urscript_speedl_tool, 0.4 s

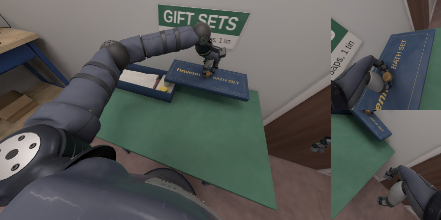R 466 343 62, -2 100 -5, 16 6 99, 60, tips 15 9 124, 24 84 126, 6 84 125, -10 41 66, -21 39 60. L 223 360 496, 0 100 1, -86 0 -51, 22, tips 16 -26 124, 24 -64 126, 7 -63 125, -10 -43 56, -22 -42 51. Base. Camera 498, 0 81 58, 100 0 0

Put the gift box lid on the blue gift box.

speedl(in_tool([0.000, 0.000, 0.000, 0.00, 0.00, 0.00]), a=5) # right
rq_move(94) # right
set_thumb([0.000, 0.000, 0.000]) # right
set_index([0.000, 0.000, 0.000]) # right
set_middle([0.000, 0.000, 0.000]) # right
set_ring([0.000, 0.000, 0.000]) # right
set_little([0.000, 0.000, 0.000]) # right
speedl(in_tool([-0.132, 0.157, 0.001, 0.00, 0.00, 0.00]), a=5) # left
rq_move(234) # left
set_thumb([0.000, 0.000, 0.000]) # left
set_index([0.000, 0.000, 0.000]) # left
set_middle([0.000, 0.000, 0.000]) # left
set_ring([0.000, 0.000, 0.000]) # left
set_little([0.000, 0.000, 0.000]) # left
set_base([0.000, 0.000, 0.000])
